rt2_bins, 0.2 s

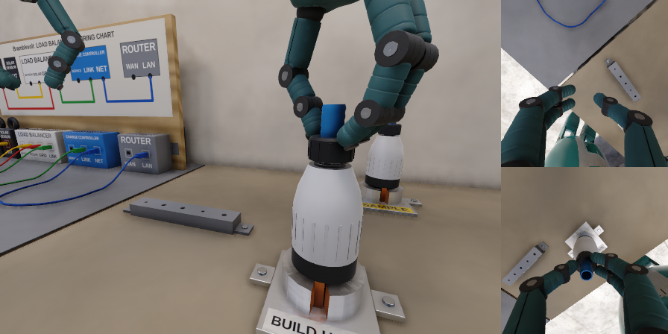R 379 -39 1008, 0 -2 -100, -79 -61 1, 21, tips 0 -18 145, 12 17 145, -12 22 147. L 450 299 1059, -1 -1 -100, 54 -84 1, 26, tips 0 22 145, 12 -21 147, -12 -21 147. Base. Head 6 14. Camera 196 9 1018, 96 9 -25, 10 -100 0

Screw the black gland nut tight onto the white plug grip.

0 128 127 128 128 127 42 255 128 130 127 128 126 128 128 126 127 128 128 128 128 128 128 202 128 128 128 128 128 128 128 128 128 128 128 128 128 128
